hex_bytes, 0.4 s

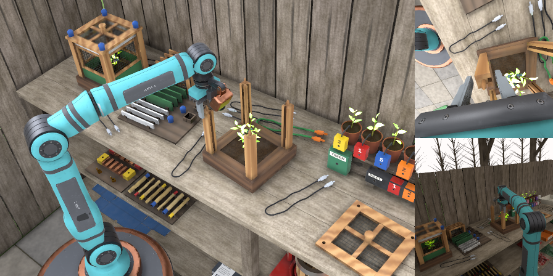R -103 1194 1403, 0 100 0, 71 0 71, 46. Base. Camera 2298, -6 69 73, 100 9 0

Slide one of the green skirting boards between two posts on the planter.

A2C8546128007FA7C9943800800800
